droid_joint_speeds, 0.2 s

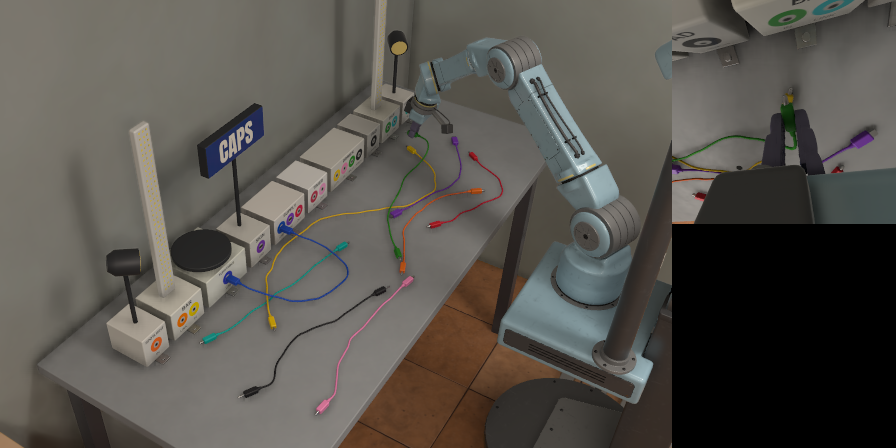R joints 21 47 -6 82 6 46 -50, 655 -248 65, 25 1 -97, 1 -100 -1, 11. Torso joints 465. Base. Camera -167 1444 1286, 41 -65 -64, -84 -54 1

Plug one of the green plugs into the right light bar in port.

[-0.01, 0.39, -0.03, -0.68, -0.12, 0.33, 0.02, 1.00, 0.000, 0.000, 0.000, 0.00]
